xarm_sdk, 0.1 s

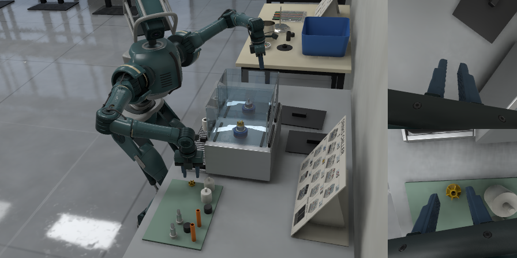R 429 -363 60, -7 15 -99, 91 42 0, 41. L 432 328 243, 13 4 -99, 49 -87 3, 18. Base. Camera 1195 -1468 1158, -46 70 -55, 85 51 -7
right.set_servo_cartesian([428.9, -363.5, 60.3, -179.8, -9.5, 114.5])
right.set_gripper_position(315)
left.set_servo_cartesian([431.7, 328.3, 243.4, 178.0, -7.7, 29.9])
left.set_gripper_position(138)
base.move(0.0, 0.0, 0.0)

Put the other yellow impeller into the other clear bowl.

right.set_servo_cartesian([428.8, -363.3, 32.7, -179.9, -9.5, 114.4])
base.move(-0.1, 0.2, 0.0)
